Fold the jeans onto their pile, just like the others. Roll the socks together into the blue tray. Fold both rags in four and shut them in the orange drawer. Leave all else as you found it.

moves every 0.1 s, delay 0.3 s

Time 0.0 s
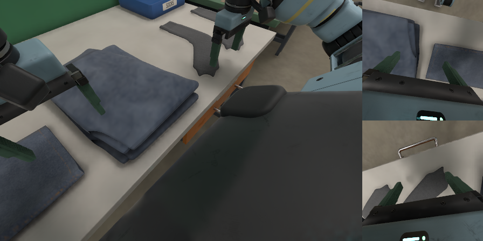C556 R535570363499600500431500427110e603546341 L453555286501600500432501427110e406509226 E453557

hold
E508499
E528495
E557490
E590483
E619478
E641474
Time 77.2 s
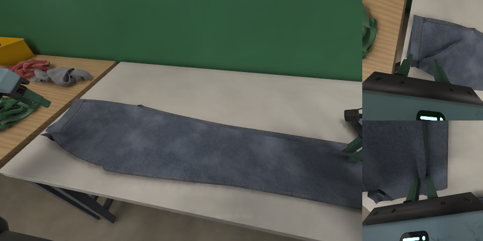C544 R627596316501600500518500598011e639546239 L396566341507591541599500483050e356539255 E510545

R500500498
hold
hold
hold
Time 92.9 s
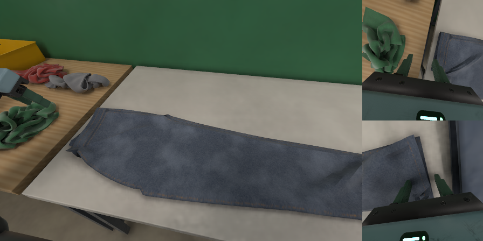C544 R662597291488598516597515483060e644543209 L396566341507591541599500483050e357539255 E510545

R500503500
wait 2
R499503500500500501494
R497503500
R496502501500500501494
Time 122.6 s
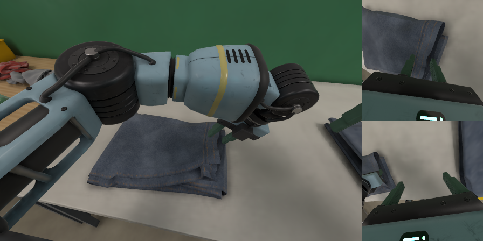C544 R592556304486598517597517483100e640527232 L528585324461590521589542485053e473529305 E510545

L501468500498500488505e478483504
L494471499498500491500e478485504
L484473500499500494505e473487505
L473476501499500495500e465488506
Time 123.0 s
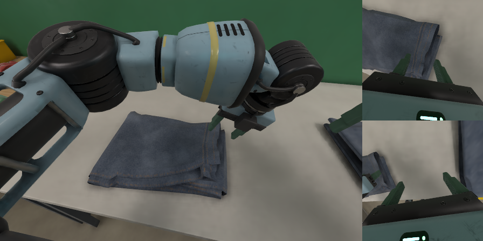C544 R592556304486598517597517483100e640528233 L529574324478596518595525483065e464520307 E510545

L464478501499500496505
L458479502498500496500
L456483502498500496505
L456488502499500496500
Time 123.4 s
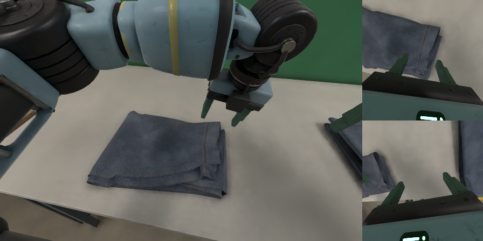C544 R592556304485598517597517483100e639527233 L521563324487598517597516483075e450515309 E510545

L458493502499499496503
L461497503498499495500
L463500503497500494503
L463500503497501494500
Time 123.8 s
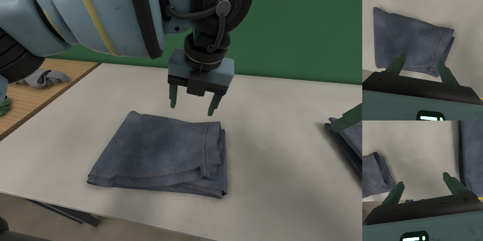C544 R592556304485598517597517483100e640527233 L502556325493598516598509483083e428514310 E510545

L463500502497500494500
L462501502497500494500
L461501503497500494505
L461501504497500494500e460510482
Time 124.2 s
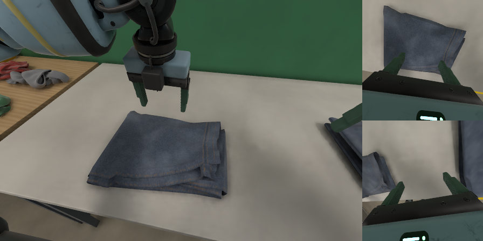C544 R592556304485598517597517483100e640527233 L486556326502599513598500482086e409519306 E510545

L461501504497500494503e460510479
L460501504497500494500e462511477
L459502504497500494503
L459503504498500494500
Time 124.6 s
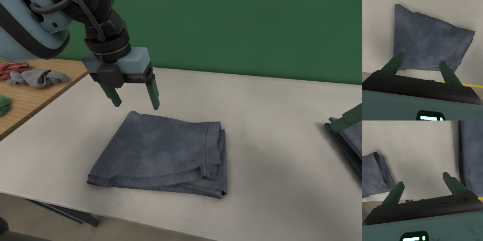C544 R592556304485598517597517483100e640527233 L470556327512599508598490483094e391524299 E510545

L458503505498500494503
L458504505497500494500
L465504504497500495500
L482502502
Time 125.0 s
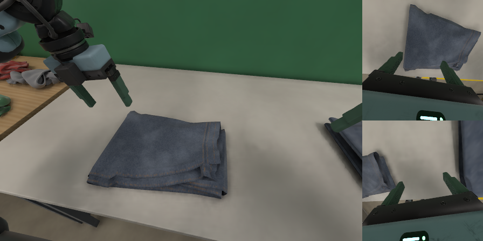C544 R592556304485598517597517483100e639527233 L452557329521598505596480483100e376530288 E510545

hold
hold
hold
R477502505499500501497 L502505499500500500497
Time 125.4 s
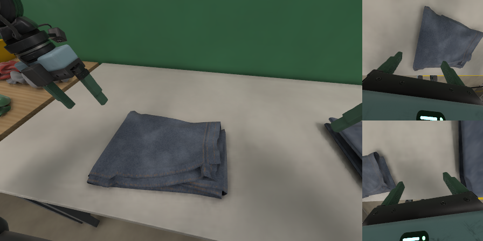C544 R592556304486598517597517483100e640527233 L441558330527596502595474483100e371532282 E510545

R456505509498499502504 L505510498500500500494
R448507511498499502500 L506513499499500500500
R450508511498500503497e484492532 L507513499
R453509510498499503500e483491530 L507512498499500500500
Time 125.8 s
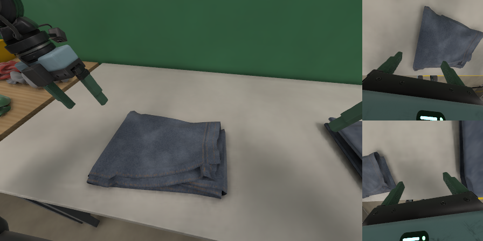C544 R585557305485598516597518483094e637526239 L441559330527596502595474483094e371533283 E510545

R456509509498499503500e482496530 L506512497499501501495
R459510508498499503500e482499528 L506512498
R461512508498500503495 L507512498499500500497
R463513507498500503500 L507512498
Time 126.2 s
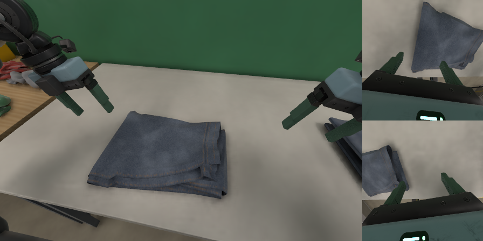C544 R565560310481597512596521484091e630523253 L444565329527596501595474484089e372535284 E510545

R465513506498499503497 L507512498499500500497
R468513506498499503500 L507512498499501500500
R470514506498499503497 L506512498499501500500
R473515505498499502500 L506512498499500500500
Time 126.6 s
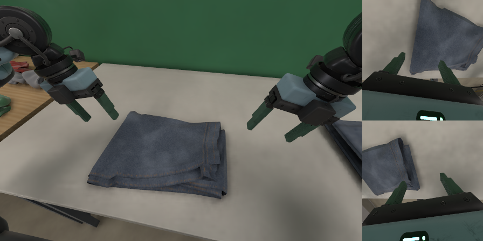C544 R548566313477597509596524483083e622524264 L447570328526597500595474484083e373536285 E510545

R475515504498500502500 L506512498499500500495
R477516503e486504513 L507513498e503499503
R479518503500500501500e487504511 L507513498499500500497e502500502
R483520503 L506511498499500500500
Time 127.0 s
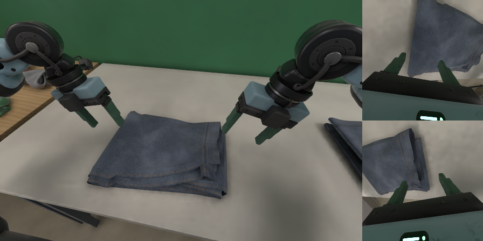C544 R535572315474596505595527484080e615527271 L450575328526597498595474483078e374538286 E510545

R486520502 L506511498
R492512501 L504507499
R497504501
hold
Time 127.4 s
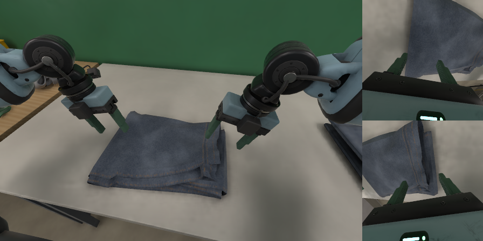C544 R527580316473596505595528483080e609530276 L452581327526597496595474484075e375539288 E510545

hold
R501507501500500499506 L498507501500500501504
R502514503499500497512 L496514501500500502503
R501516503499500496500 L496516501500500502500
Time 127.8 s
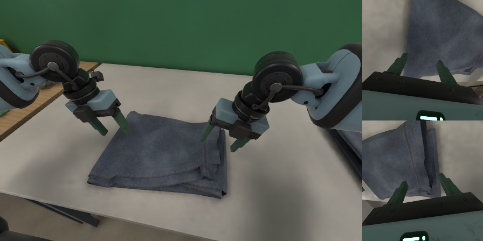C544 R526582317473596505595528483080e609531277 L453582327526597496595474484075e375539288 E510545

R501514502499500497500 L497515501500500502500
R501514500500500498500 L499513500
R501514500 L500513499
R500513499 L500513499
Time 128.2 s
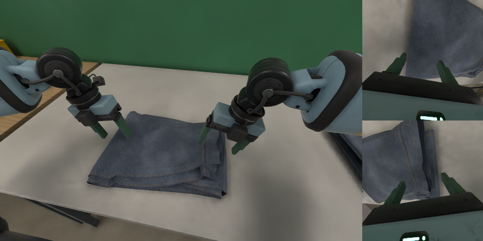C544 R526587318477597504596524483092e607533278 L452587327523597496596476484078e375541288 E510545

R500511500 L499512500
R500511500 L500511500
R500510500 L500509500
R500506500 L500506500
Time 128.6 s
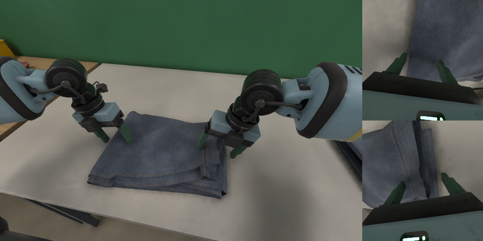C544 R526593318478597504596523483092e607535279 L452593327522597496596477484078e375543288 E510545

hold
hold
hold
R498503500500500501494 L502500500500500501495
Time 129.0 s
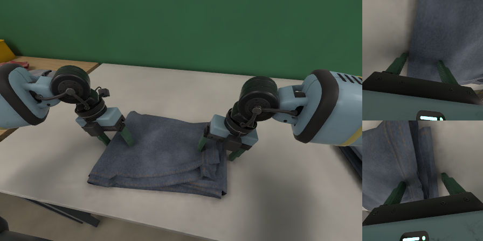C544 R526595318478597504596522483092e607536279 L452596327523597496596477484078e375544288 E510545

R497503501500500501487 L503500500500500501489
R496502501 L503501500
R496501501500500500493 L502501500500501500492
R495501501 L503501500
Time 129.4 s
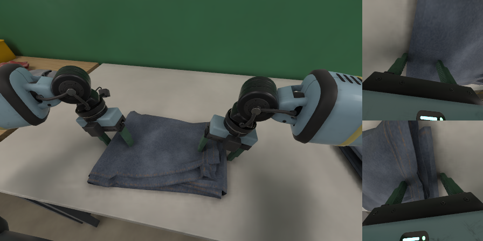C544 R526596318478597504596522483079e606536279 L452596327522597496596478484067e375544288 E510545

R497500501500500500490 L503500500500500500496
R496500501500499501490 L504500499
R497501501499500500495 L504501499500500500493
R496501501 L504501500
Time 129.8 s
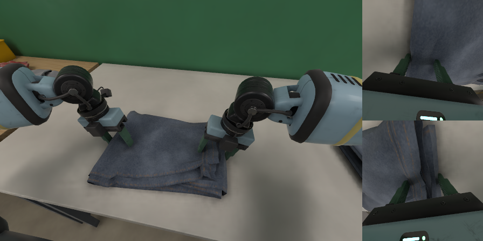C544 R524596318478597504596523483063e605536280 L453596327522597496596477483056e376544289 E510545

R496500501500500500492 L503501500500500500495
R496500501 L503501499
R497501501500500499493 L504501499500500500494
R496501501 L504501500
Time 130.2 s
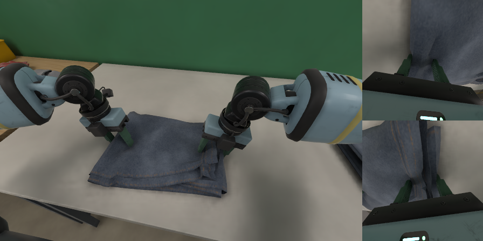C544 R522595318477597504596523483051e604537281 L455596327522597496596477483044e377544289 E510545

R497502501500500500493e496496502 L504501500500500500493
R497502501e498497501 L504502499
R497502500500500500492 L504502499500500500494
R496502500 L504502499
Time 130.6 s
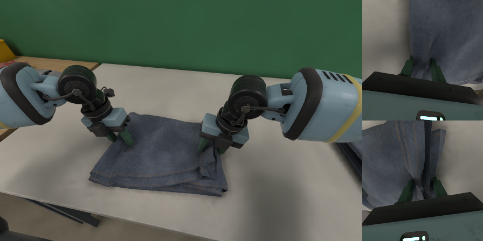C544 R521595319477597504596523483039e602536281 L456595327522597496596477483033e377544290 E510545

R496503501500500499491 L504503499499500500493
R495503501 L504503499
R496504501499500500490 L503503500500500500495
R496503501499499500490 L503502500
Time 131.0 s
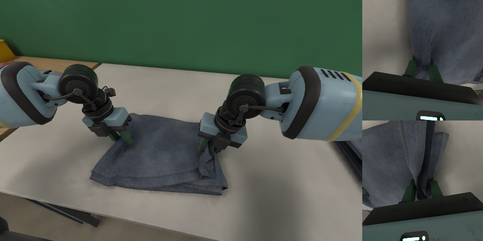C544 R519594319477597505596523483027e601535282 L457595326522597496596478483022e378544291 E510545

R496504500499499500496 L504502500
hold
hold
R498504500500500500490 L501502500500500500491
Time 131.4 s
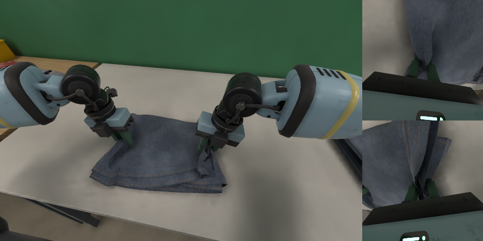C544 R518594319477597504596523484022e600535283 L458595326522597497596478483019e379544292 E510545

L501502500500500500491
R498504500500500499490 L501503500499500500493
R498505499499500499490 L501503500499500500493
R499505499499500500490 L500504500500500500494
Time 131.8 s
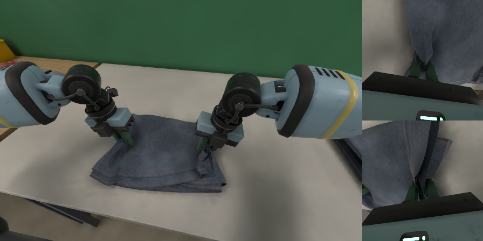C544 R518594320477597504596523483021e600535283 L459595326522598497596478483013e379544292 E510545

L500504499500500500494
L500504499499500500495
hold
hold
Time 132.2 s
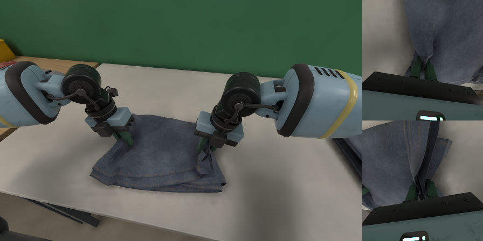C544 R518594320477597505596523483020e600535283 L459595326522597497596478484011e379544292 E510545

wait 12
R498495500 L501494500e501493501
R498486500 L502484500
R497480500 L502479500
R498477501 L502477500
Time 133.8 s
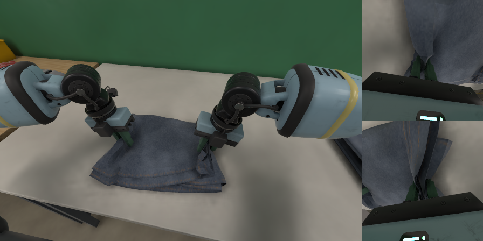C544 R518594320477597504596523483020e600534283 L459595326522597496596477484011e379543292 E510545

R498475501 L501475500
R499475500 L501476499
R499475500 L501476500
R499475501 L502476500
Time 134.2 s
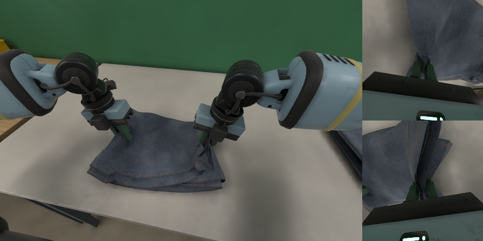C544 R517586319478597504596522483018e599530283 L459586326522597496596478484010e380539292 E510545

R499475501 L501475500
R499476500 L501476500
R499476500 L501476500
R499478500 L501478500
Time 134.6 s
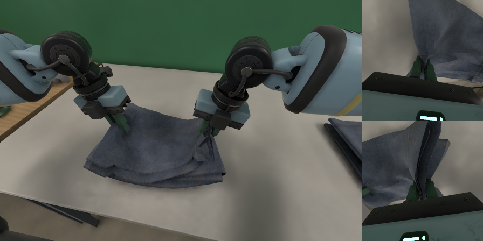C544 R516575320478597504596523483018e598525282 L460576325522597496596477484010e381536293 E510545

R500485500 L500485500
hold
hold
R500500500
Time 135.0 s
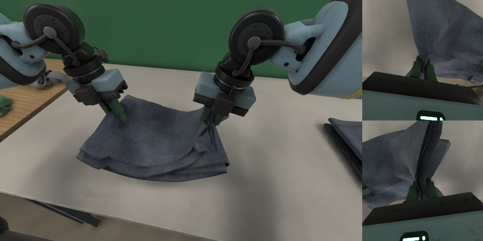C544 R516566319478597504596523483018e597521282 L461567325522597496596477484010e383533294 E510545

hold
hold
hold
hold
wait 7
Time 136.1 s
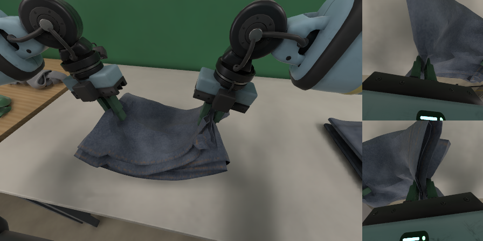C544 R516566320478597504596523483018e597522282 L461566325522597496596477484010e382533294 E510545

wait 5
R506498503500497500500 L505498497501498500500e502494500
R511498507500494500500e504501498 L509498495501495501500
R514497509500493500500e504500498 L512497493500492501500
R515496510501492500500 L514497493500491500500
R517498510501490499500 L516498492500490500500
R518497511500489499500 L518497492500489501500
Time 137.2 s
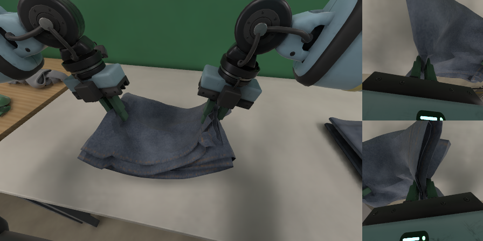C544 R519565322478597502597523490018e598521281 L464565324522598498597478490010e384530295 E510545

R519496512500488500500 L520496490500489501500
R519496513501488500500 L521496490500488501500
R519497514501487499500 L522496490500487500500
R519497514501487499500 L524496489500487500500
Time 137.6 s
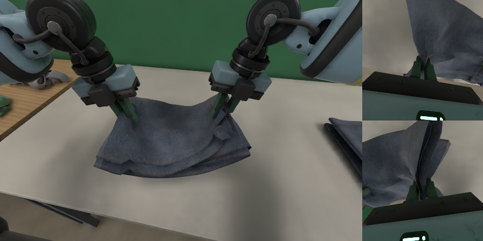C544 R527564327478598498597522505018e599523281 L472564320521598501598479505010e388528298 E510545

R519496514501486499500 L525496489500487501500
R519496515501486499500 L527496489500486501500
R519496515500486499500 L528496489500486501500
R518496514500486500500 L529496489499486500500
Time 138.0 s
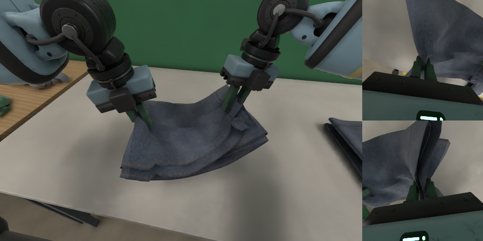C544 R535563333480598495595521524018e599524281 L482563316520598505595479523010e397524302 E510545

R518496514501485500500 L530495490499485500500e530485508
R517496514502485499500 L530495490500485501500
R516496513501485499500 L530496490500486501500
R516496513501486499500 L530496491500486500500
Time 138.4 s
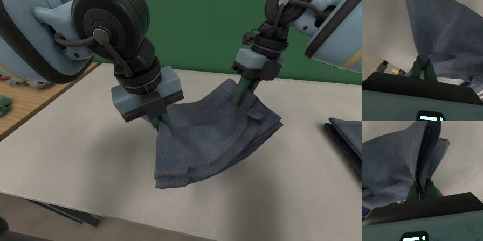C544 R542561339482598490588521543018e597525283 L495562312518598509588480543010e409519307 E510545

R515496512501486499500 L531496492499486500500
R514496511501486500500 L531496492499486501500
R513496510501487500500 L530496492500487501500
R512496510501488499500 L528497493500488500500
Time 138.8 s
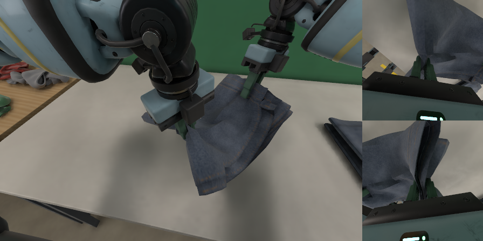C544 R549560345485598488578519560018e593524284 L508561308515598512578481560010e424514309 E510545

R511496509501488499500 L527497494499488500500
R510497508501488500500 L526496494499488500500
R509497507501489500500 L525496495500490500500
R508497506501490499500 L523497496500491500500
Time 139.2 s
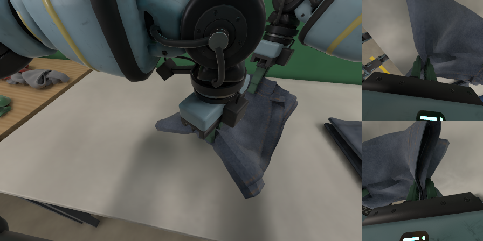C544 R554559349488598486566519573017e588524286 L520560305512598514565482573010e438511309 E510545

R507497505501491499500 L520497497499491500500e522493494
R506498504501493500500 L516497497499493500500
R504498503 L510498498500496500500
R501499501500498500500
